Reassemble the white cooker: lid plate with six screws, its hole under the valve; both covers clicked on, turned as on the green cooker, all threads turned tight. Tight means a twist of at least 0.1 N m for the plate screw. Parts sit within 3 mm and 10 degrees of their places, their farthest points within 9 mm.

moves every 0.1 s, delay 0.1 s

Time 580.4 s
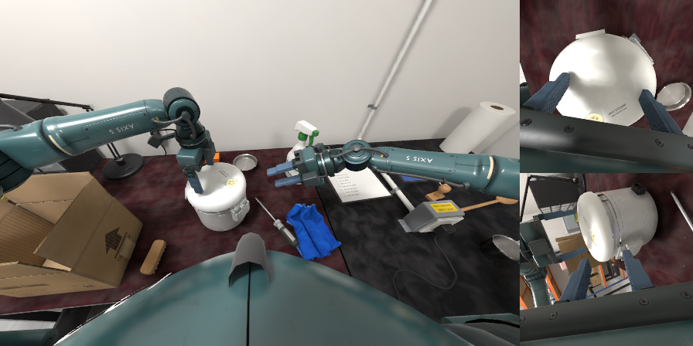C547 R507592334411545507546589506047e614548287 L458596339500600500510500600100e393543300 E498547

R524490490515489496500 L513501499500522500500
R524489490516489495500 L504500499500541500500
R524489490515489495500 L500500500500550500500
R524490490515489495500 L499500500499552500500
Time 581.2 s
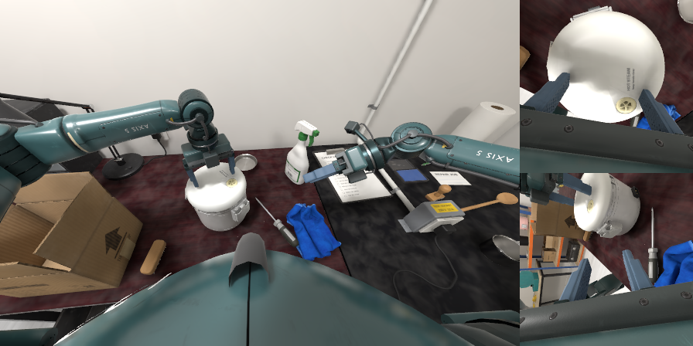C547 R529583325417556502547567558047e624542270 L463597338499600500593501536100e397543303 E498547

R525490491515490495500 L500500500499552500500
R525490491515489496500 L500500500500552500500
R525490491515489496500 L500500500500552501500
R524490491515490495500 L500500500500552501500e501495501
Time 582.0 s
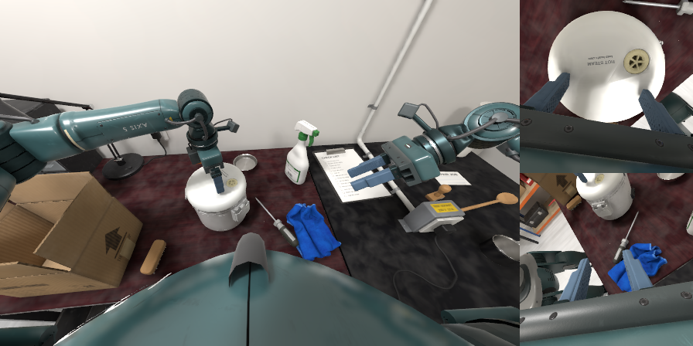C547 R550574316426566506530525592047e630537249 L463597338500600500536500407100e397541303 E498547

R524489491514489495500 L500500500500530501500
R523490491514490496500
R514495495508494497500 L500500500500501500500
R504498498
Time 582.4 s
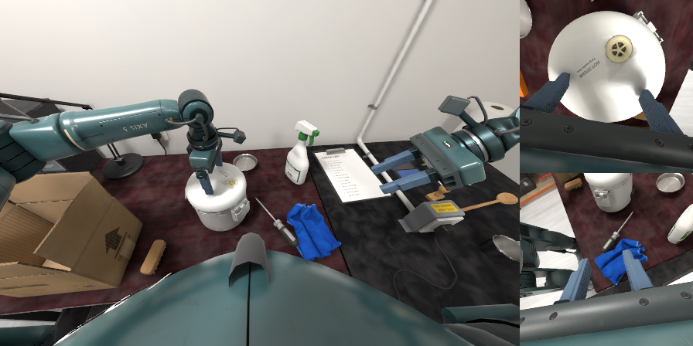C547 R561569312429570509516502599047e630535239 L463597338499600500491500400100e397541303 E498547

R500500501500500500500
hold
hold
R500500500500500500500
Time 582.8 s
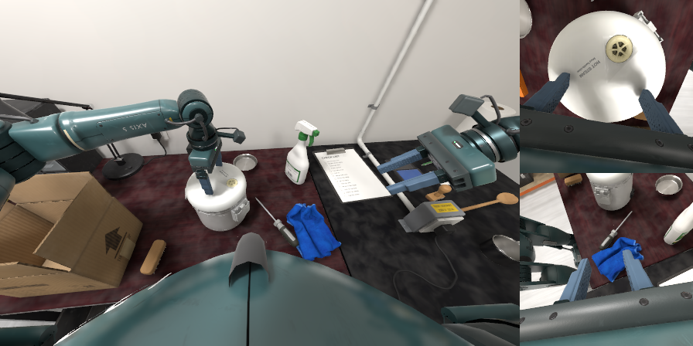C547 R562569312430571510514500599047e630535238 L463597338500600500491500400100e397541303 E498547

L500502500
L500504500
L500504500
L500504500
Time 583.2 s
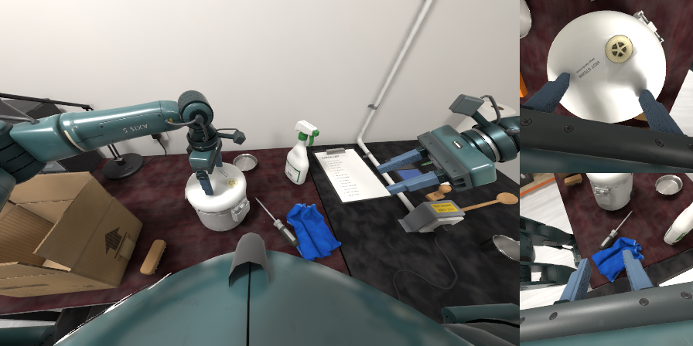C547 R562569312430571510514500599047e630535238 L463598338500600500491500400100e397542303 E498547

L500505500
L500505500
L500505500
L500500500
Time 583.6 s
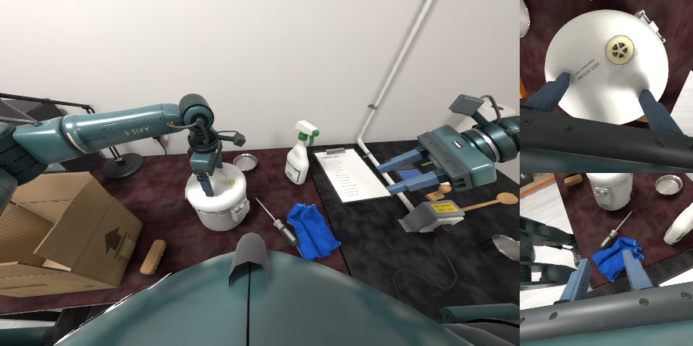C547 R562569312430571510514500599047e630535238 L463599338500600500491500400100e397542303 E498547

hold
hold
hold
hold
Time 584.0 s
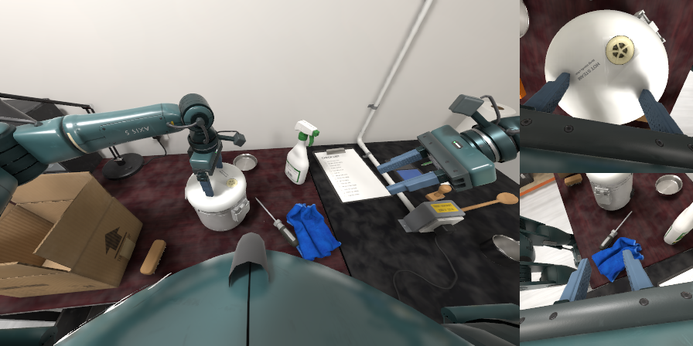C547 R562569312430571510514500599047e630535238 L463599338500600500491500400100e397542303 E498547

hold
L500501500
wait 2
L500502500500495500500
L500502500500485500500
L501502500500477500500
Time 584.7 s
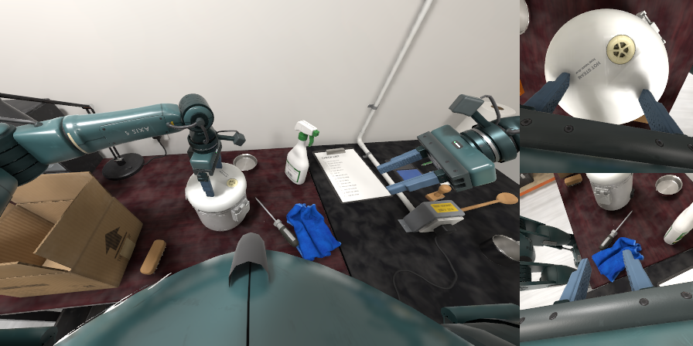C547 R562569312430571510514500599047e630535238 L463599338500600500496500400100e397542303 E498547

L501502501501474500500
L500501501501474500500
L500502500501475500500
L500502500501474500500
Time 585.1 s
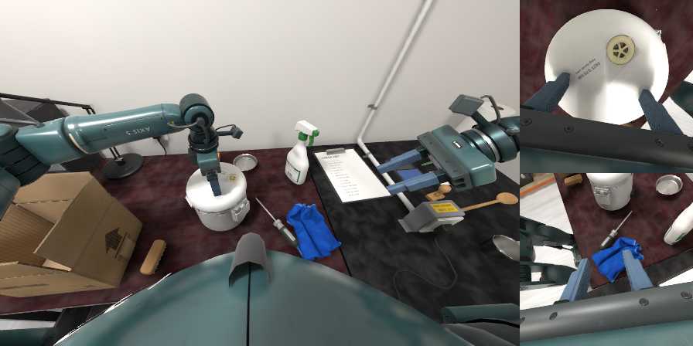C547 R562569312430571510514500599047e630535238 L463599338500600499533500406100e397543303 E498547

L500501500501474500500
L500502501501475500500
L500502501501474500500
L500502501501474500500
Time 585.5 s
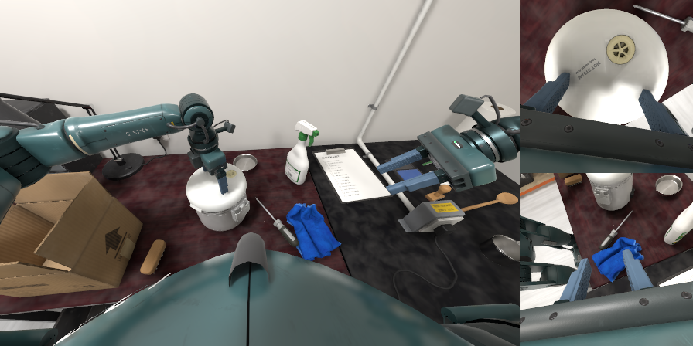C547 R562569312430571510514500599047e630535238 L463599338500600500565500424100e397544303 E498547

L500502501501475500500
L500501501501474500500
L500502500501474501500
L500502500501474501500
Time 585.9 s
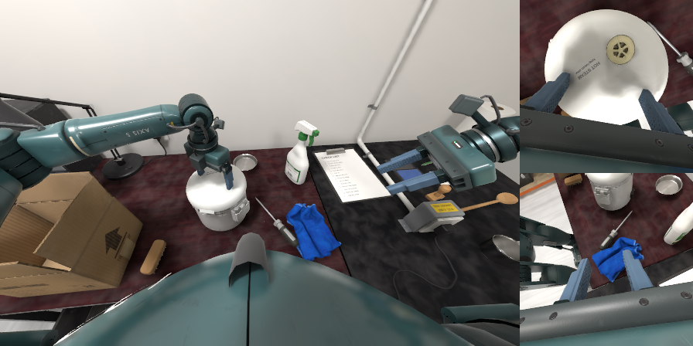C547 R562569312430571510514500599047e630535238 L463599338500600500589500454100e397545303 E498547

L500502500500474500500
L500502501500475500500
L500502501501475501500
L500502501501480501500
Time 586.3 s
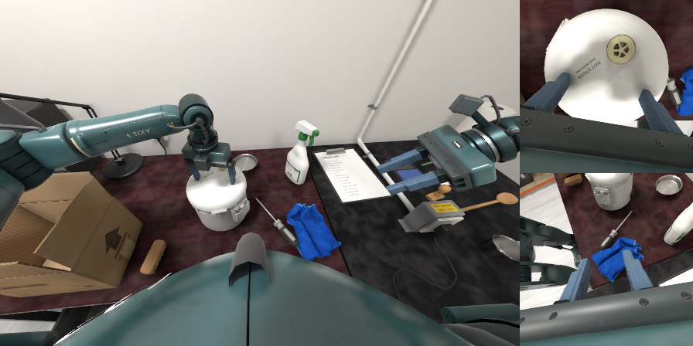C547 R562569312430571510514500599047e630535238 L463599338500600500599500489099e397546303 E498547

L500502501500490501500
L499502501500497501500
hold
hold
L500505500
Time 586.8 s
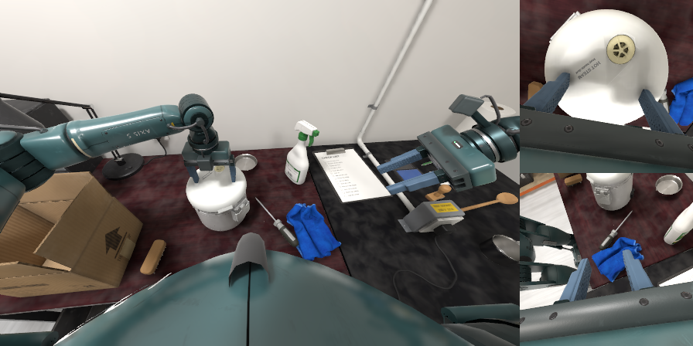C547 R562569312430571510514500599047e630535238 L463599338500600500600500503100e397546303 E498547

L500508500
L499510500
L499513500
L499516500
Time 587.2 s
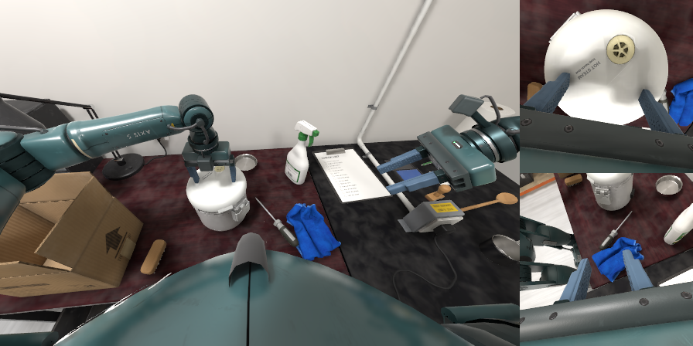C547 R562569312430571510514500599047e630535239 L463599338500600501600500503099e397546303 E498547

L499518500
L499518500
L500518501
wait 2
L498496500
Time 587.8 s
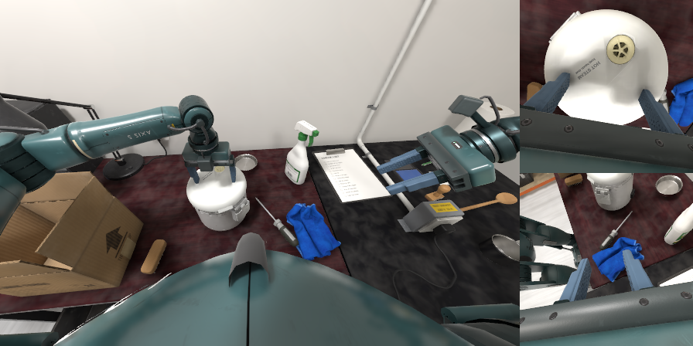C547 R562569312430571510514500599047e630535239 L463600339501600501600499503099e397547303 E498547

L496474499
L488456496
L480451491
L475454489
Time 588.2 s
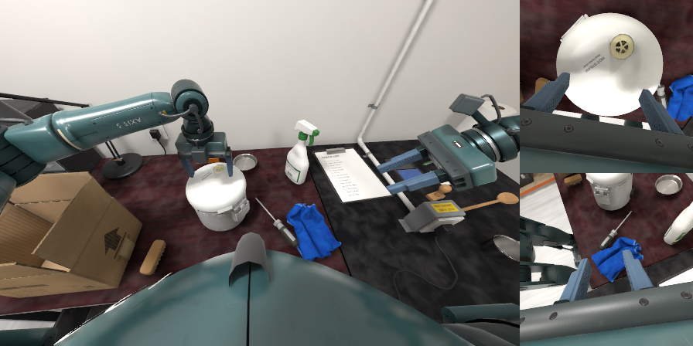C547 R562569312430571510514500599047e630535238 L461589337500600500600500503100e395542301 E498547

L473457489
L472456489e480474482
L474460489e482471481
L483475493
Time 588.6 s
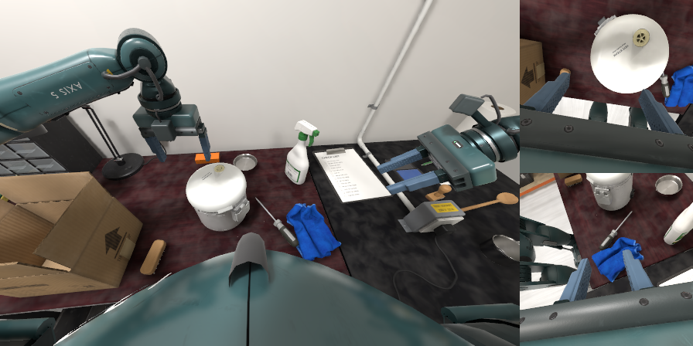C547 R562569312430571510514500599047e630535238 L449570332500600501600500503100e387532295 E498547

hold
hold
hold
hold
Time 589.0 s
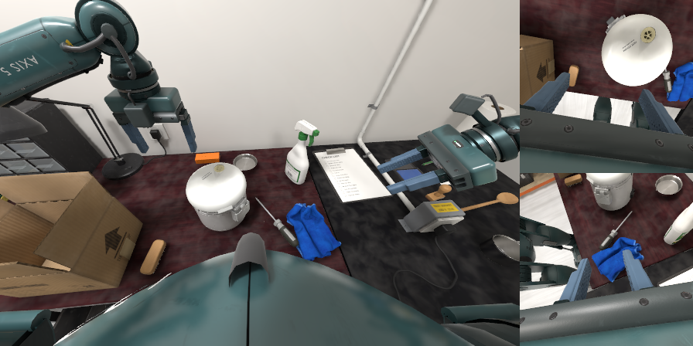C547 R562569312430571510514500599047e630535238 L445563331499600500600501502100e384527292 E498547

hold
hold
hold
hold
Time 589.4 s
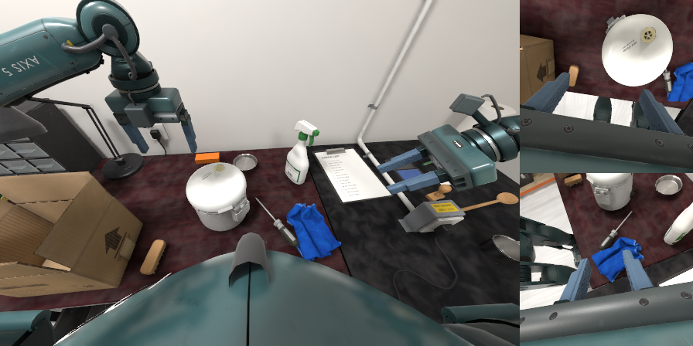C547 R562569312430571510514500599047e630535238 L445564331499600500600501503100e384528292 E498547

hold
hold
hold
hold
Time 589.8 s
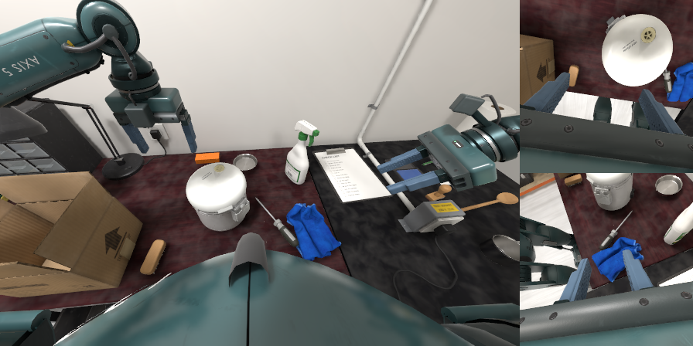C547 R562569312430571510514500599047e630535238 L445564331499600500600501503100e384528292 E498547

done
